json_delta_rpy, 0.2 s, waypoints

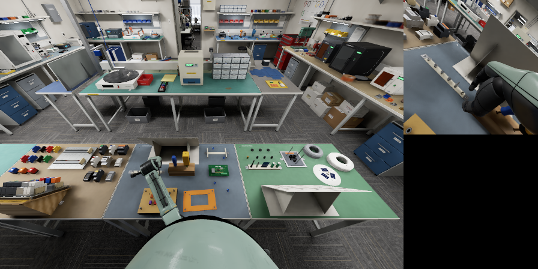R 590 316 101, 1 1 -100, 98 22 1, 18, tips 20 30 148, 20 83 150, 8 52 89, -14 48 80. Base. Head 0 45. Camera 111 0 933, 71 0 -71, 0 -100 0

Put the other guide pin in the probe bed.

{"arm": {"position": {"x": 30.7, "y": 24.9, "z": -11.5}, "rotation": {"roll": -0.3, "pitch": 0.3, "yaw": -8.5}, "thumb": {"thumb_x": 0.0, "thumb_y": -0.3, "thumb_z": 0.4}, "index": {"index_x": 0.5, "index_y": -0.3, "index_z": -0.1}, "middle": {"middle_x": -0.1, "middle_y": 0.2, "middle_z": 0.4}, "ring": {"ring_x": 0.0, "ring_y": -0.1, "ring_z": -0.4}}, "head": {"pan": 0.0, "tilt": 0.1}}
